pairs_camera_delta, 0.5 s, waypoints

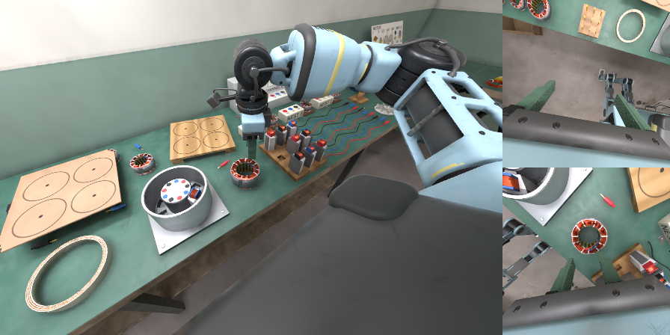R -1 -53 465, -1 67 74, -9 -74 67, 44. L -437 176 -121, 0 67 75, 81 -44 39, 110. Base. Head -36 48. Camera 462, 0 -67 -74

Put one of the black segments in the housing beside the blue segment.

R: position x=+147 y=-85 z=+78 rotation rx=+0.1 ry=-14.0 rz=-16.2 | L: position x=+0 y=+0 z=+0 rotation rx=-0.1 ry=+0.0 rz=+0.0 | base forward=+0 left=+0 turn_left=+0.0
